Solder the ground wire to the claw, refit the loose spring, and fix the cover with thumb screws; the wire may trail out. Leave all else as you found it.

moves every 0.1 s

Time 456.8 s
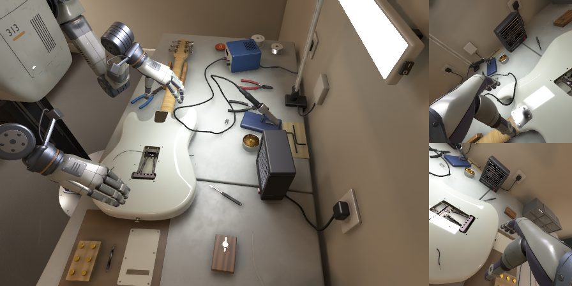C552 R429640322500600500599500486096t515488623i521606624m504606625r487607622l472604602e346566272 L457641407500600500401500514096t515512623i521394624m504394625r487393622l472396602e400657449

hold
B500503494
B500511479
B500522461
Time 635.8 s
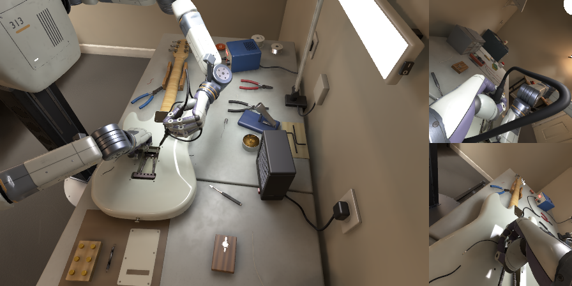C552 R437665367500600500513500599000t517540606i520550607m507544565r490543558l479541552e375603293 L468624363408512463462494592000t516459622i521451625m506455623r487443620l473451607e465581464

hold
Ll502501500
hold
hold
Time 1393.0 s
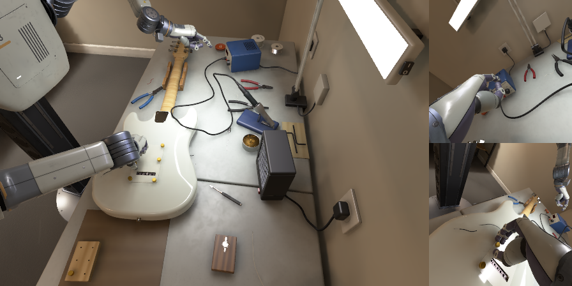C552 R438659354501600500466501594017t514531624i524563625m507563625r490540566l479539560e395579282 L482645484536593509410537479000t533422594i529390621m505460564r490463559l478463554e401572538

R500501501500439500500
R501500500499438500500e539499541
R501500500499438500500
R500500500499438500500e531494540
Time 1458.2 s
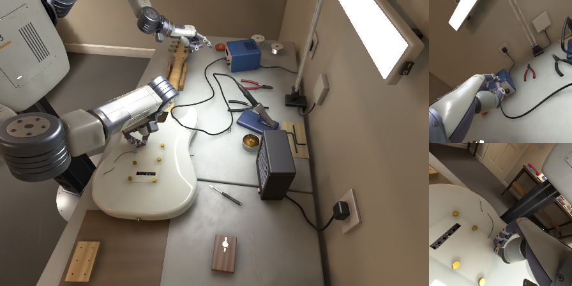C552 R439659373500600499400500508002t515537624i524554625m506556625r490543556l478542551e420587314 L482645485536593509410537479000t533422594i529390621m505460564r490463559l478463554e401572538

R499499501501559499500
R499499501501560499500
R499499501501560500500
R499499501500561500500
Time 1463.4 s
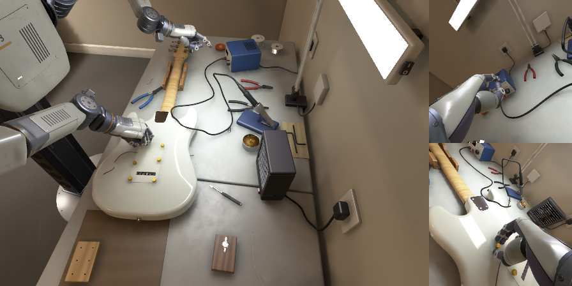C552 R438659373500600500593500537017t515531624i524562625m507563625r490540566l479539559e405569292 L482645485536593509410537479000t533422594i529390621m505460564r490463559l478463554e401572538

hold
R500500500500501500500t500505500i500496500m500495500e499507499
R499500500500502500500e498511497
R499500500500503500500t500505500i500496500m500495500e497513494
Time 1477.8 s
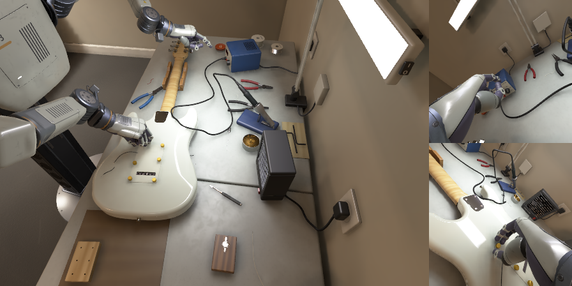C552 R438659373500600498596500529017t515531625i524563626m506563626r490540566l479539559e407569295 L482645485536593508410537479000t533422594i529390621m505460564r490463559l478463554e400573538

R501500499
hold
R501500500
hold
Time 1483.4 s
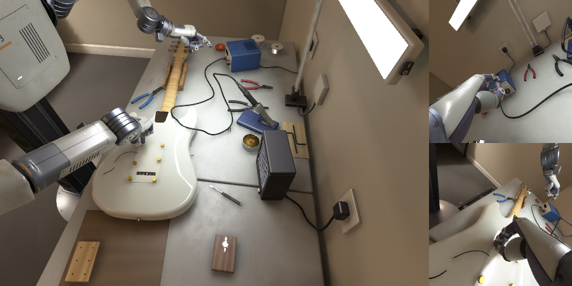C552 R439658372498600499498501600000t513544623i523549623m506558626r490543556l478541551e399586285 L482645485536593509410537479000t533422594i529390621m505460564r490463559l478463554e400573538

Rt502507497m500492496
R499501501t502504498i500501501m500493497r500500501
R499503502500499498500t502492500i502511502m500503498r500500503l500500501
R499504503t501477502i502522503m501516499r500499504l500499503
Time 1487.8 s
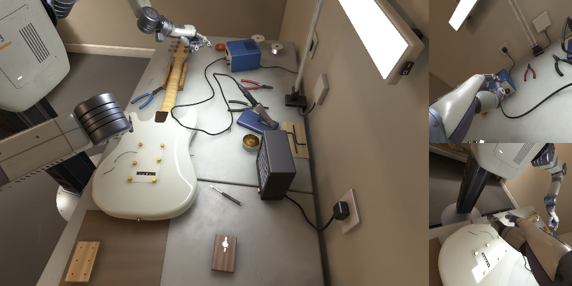C552 R438625343500600500455500589038t571589583i526637604m505647609r482621616l463591604e387575276 L482645485536593509410537479000t533422594i529390621m505460564r490463559l478463554e400573538

Rt492511492i500502498m500505495l496528484
Rt498497505i501495504m500483512r501500500
Rt493490513i502486512m500430521r503458521l503486509
Rt484485516i503482513m501396487r506409505l511443512
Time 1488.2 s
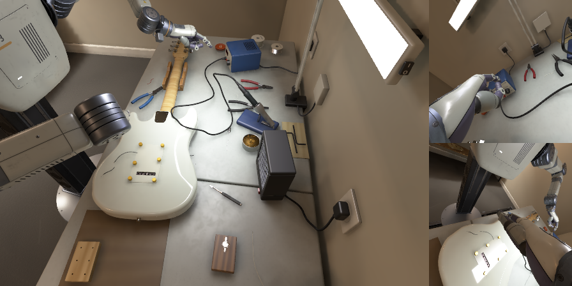C552 R438625343500600500455500589016t559597582i527632608m504624622r483630611l460615592e387575276 L482645485536593509410537479000t533422594i529390621m505460564r490463559l478463554e400573538

Rt476483513i502480513m501417448r507406458l518421482
Rt480488507m501463442r505444441l515441455
Rt488495501i499490505l510479457
Rt497497500r500500487l503499483
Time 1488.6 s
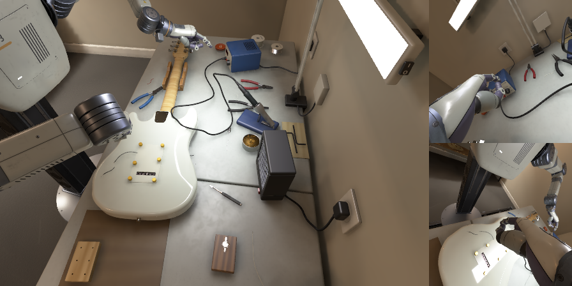C552 R438625343500600500455500589000t534581595i529612621m505540567r490536565l478537561e387575276 L482645485536593509410537479000t533422594i529390621m505460564r490463559l478463554e400573538

Rt499497500m500500497r500501494l500500495
R504501502500501499500r500502497l500501497
R514503507500504498500r500500498
R527506513501507496500r500500499
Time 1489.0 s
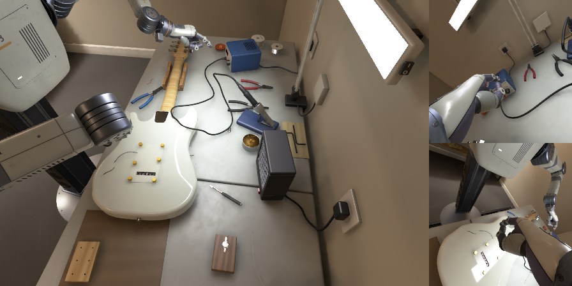C552 R439626344501600500456501590000t533578594i528610622m505540564r490538559l478538555e388575277 L482645485536593509410537479000t533422594i529390621m505460564r490463559l478463554e400573538

R541509519501510494500
R550511523501512492500
R554511526501514491500
R555511526502514490500
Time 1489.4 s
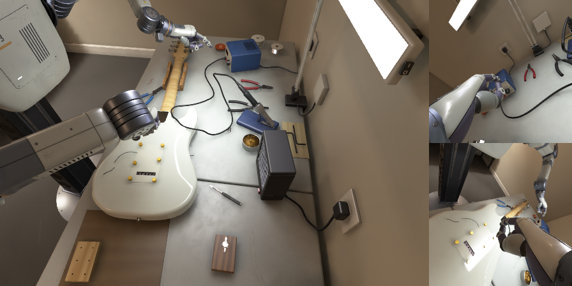C552 R457629351510600500470503595000t533578594i528610622m505540564r490537559l478538555e397577283 L482645485536593509410537479000t533422594i529390621m505460564r490463559l478463554e400573538

R555511526502514490500e527503525
R555512526502513490500
R556512526501514490500
R556513527502514490500
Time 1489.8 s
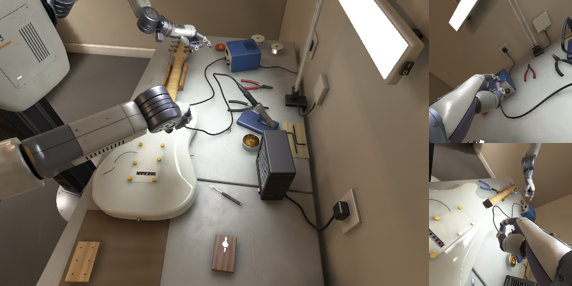C552 R478634361521598499487504599000t533578594i528610622m505540564r490537559l478538555e407578293 L482645485536593509410537479000t533422594i529390621m505460564r490463559l478463554e400573538

R557512527502514490500
R555514526502514490500
R554518526501513491500
R550526525501512492500
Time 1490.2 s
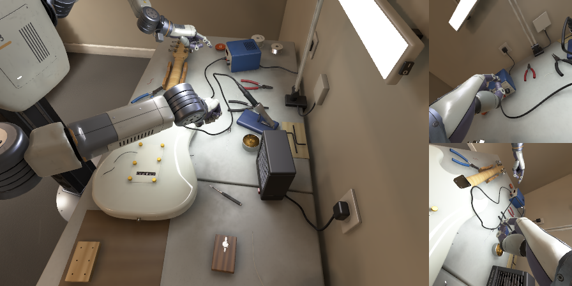C552 R499639370532595496505502600000t533578594i528610622m505540564r490537559l478538555e416582306 L482645485536593509410537479000t533422594i529390621m505460564r490463559l478463554e400573538

R543538523501509493500
R532547519501506495500
R523555515500503497500
R515554512
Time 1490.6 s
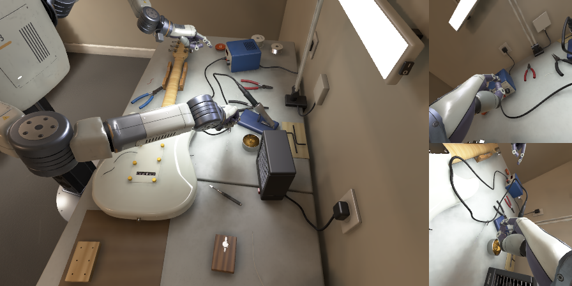C552 R512654377537593494514500599000t533578594i528610622m505540564r490537559l478538555e422593322 L482645485536593509410537479000t533422594i529390621m505460564r490463559l478463554e400573538

R510547509
R507533507
R504517503
R501506501
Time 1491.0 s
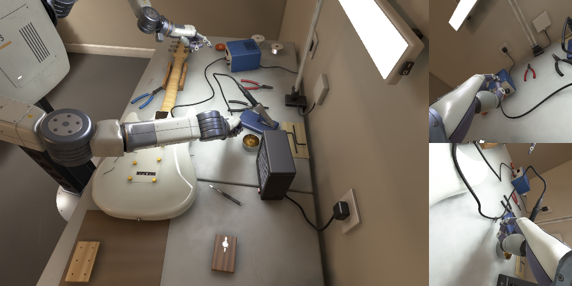C552 R515668380537593494514501599000t533578594i528610622m505540564r490537559l478538555e423601332 L482645485536593509410537479000t533422594i529390621m505460564r490463559l478463554e400573538

hold
hold
hold
hold
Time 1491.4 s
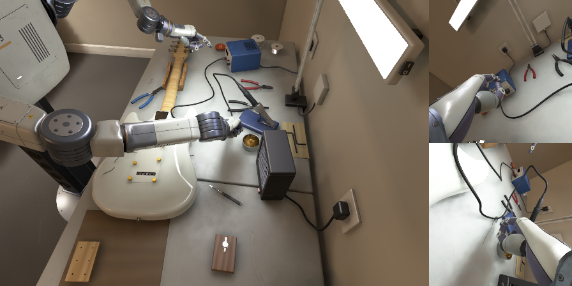C552 R515668380537593494514501599000t533578594i528610622m505540564r490537559l478538555e423602332 L482645485536593509410537479000t533422594i529390621m505460564r490463559l478463554e400573538

R500501500
R500503500
R500505501
R500507501
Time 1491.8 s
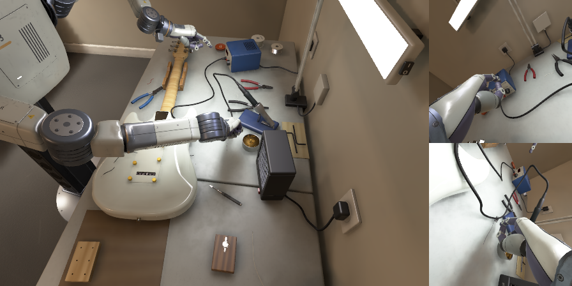C552 R515669380538592494514501599000t533578594i528610622m505540564r490537559l478538555e423602333 L482645485536593509410537479000t533422594i529390621m505460564r490463559l478463554e400573538

R500507501
R500507500
R500506501
R500507501
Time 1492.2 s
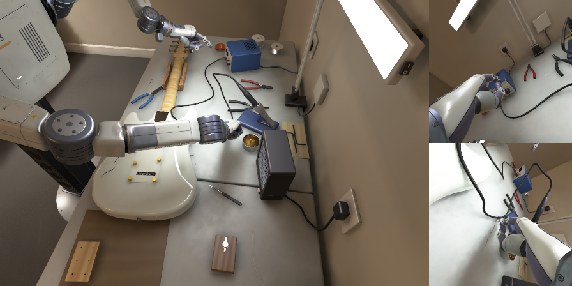C552 R515671380537593494514501599000t533578594i528610622m505540564r490537559l478538555e423604334 L482645485536593509410537479000t533422594i529390621m505460564r490463559l478463554e400573538

R500507501
R500507500
R500506501
R500505503
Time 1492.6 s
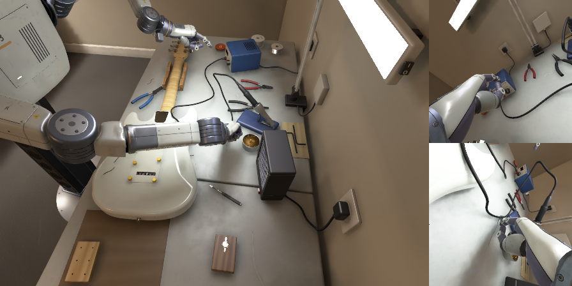C552 R515674380538592494514501599000t533578594i528610622m505540564r490537559l478538555e423605336 L482645485536593509410537479000t533422594i529390621m505460564r490463559l478463554e400573538

R500504505
R500503506
R499501506
R499500506
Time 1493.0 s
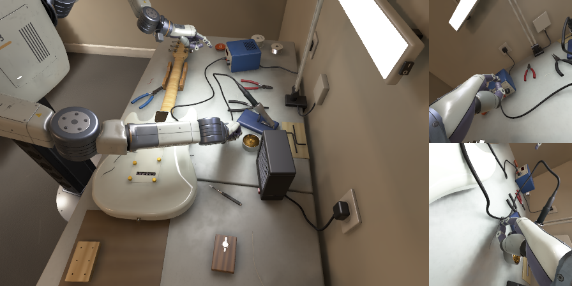C552 R515675382537593494514501599000t533578594i528610622m505540564r490537559l478538555e423606338 L482645485536593509410537479000t533422594i529390621m505460564r490463559l478463554e400573538

R499500506
R500500506
R500500507
R500500507
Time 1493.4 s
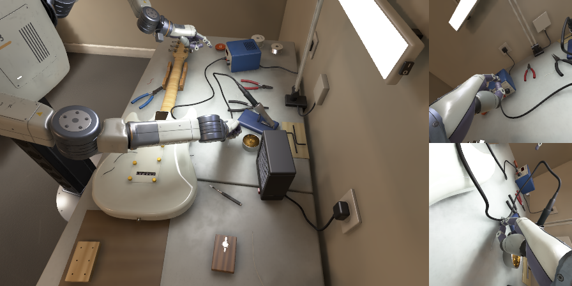C552 R515675385537593494514501599000t533578594i528610622m505540564r490537559l478538555e423606339 L482645485536593509410537479000t533422594i529390621m505460564r490463559l478463554e400573538

R499500507
R499500507
R499500507
R500500507
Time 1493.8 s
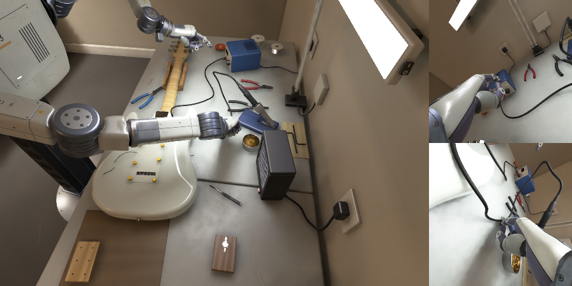C552 R515675387538592494514501599000t533578594i528610622m505540564r490537559l478538555e423606341 L482645485536593509410537479000t533422594i529390621m505460564r490463559l478463554e400573538

R500501506
R500501506
R500500505
hold
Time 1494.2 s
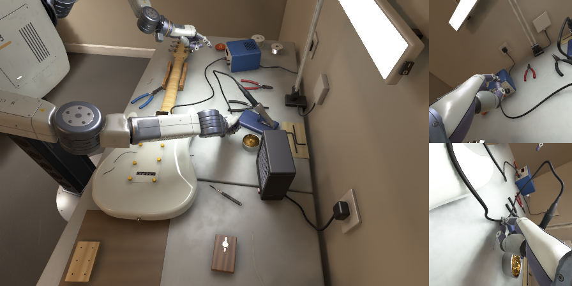C552 R515675389537593494514501599000t533578594i528610622m505540564r490537559l478538555e423606343 L482645485536593509410537479000t533422594i529390621m505460564r490463559l478463554e400573538

Ri501500499
hold
hold
Ri500501500
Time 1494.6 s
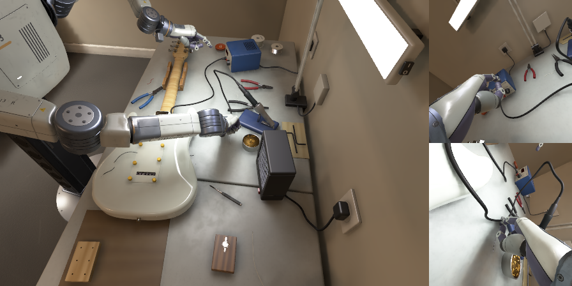C552 R515675390538592494514501599000t533578594i529609621m505540564r490537559l478538555e423606343 L482645485536593509410537479000t533422594i529390621m505460564r490463559l478463554e400573538

hold
R500500498
R500498494
R500495491
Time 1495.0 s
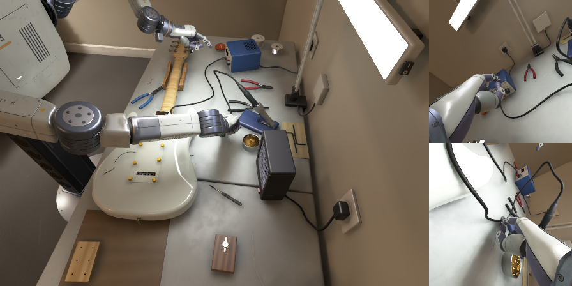C552 R515675389538592494514501599000t533578594i529610621m505540564r490537559l478538555e423606342 L482645485536593509410537479000t533422594i529390621m505460564r490463559l478463554e400573538

R500491490
R500484491
R501472491
R501458491
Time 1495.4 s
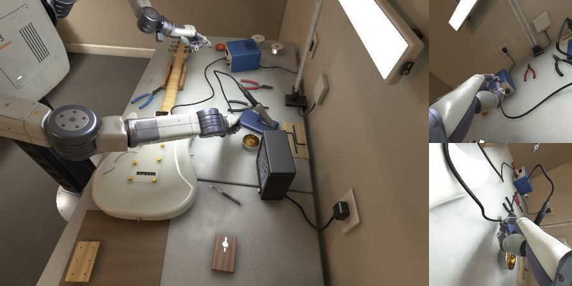C552 R515669385538592494514501599000t533578594i529610621m505540564r490537559l478538555e424602336 L482645485536593509410537479000t533422594i529390621m505460564r490463559l478463554e400573538

R500448490
R496444486
R487449479
R477457471
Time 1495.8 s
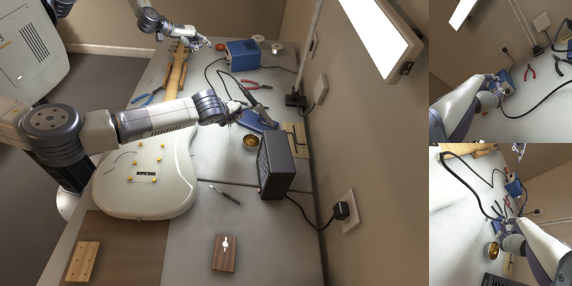C552 R514650380538592494515501599000t533578594i529610621m505540564r490537559l478538555e423590324 L482645485536593509410537479000t533422594i529390621m505460564r490463559l478463554e400573538

R468466464
R463471461
R460474460
R460475461
